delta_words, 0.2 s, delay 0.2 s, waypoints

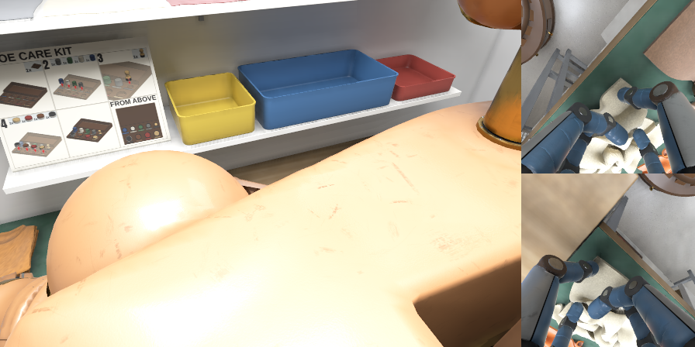R -26 896 552, -9 96 26, -94 0 -34, 45, tips 0 -32 179, -21 0 142, 0 33 179, -72 0 179. L -197 894 487, -9 96 26, -94 0 -34, 45, tips 0 32 179, -21 0 142, 0 -32 179, -72 0 179. Base. Camera 920, 0 64 77, 100 -1 0

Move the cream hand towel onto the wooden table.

R down 2 close 1t500500500i500500501m500500500r500500500 L down 2 close 1t500500500i500500500m500500500r500500500 B500500500
